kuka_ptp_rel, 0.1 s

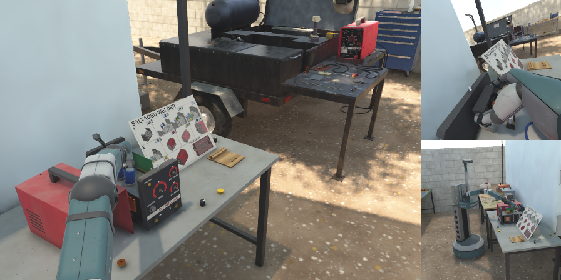R joints 1 67 44 6 70, 942 29 198, 63 56 -54, 66 -75 -2, 65, tips 17 7 124, 21 87 125, 4 87 126. Torso joints 568. Base. Camera -221 -152 816, 88 -16 -46, -19 -98 -2

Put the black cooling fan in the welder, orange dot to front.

PTP_REL {A1 0.01, A2 0.05, A3 0.03, A4 -0.08, A5 0.00}
GRIP(50.1)
SET_thumb({thumb_x -1.0, thumb_y 0.1, thumb_z 0.1})
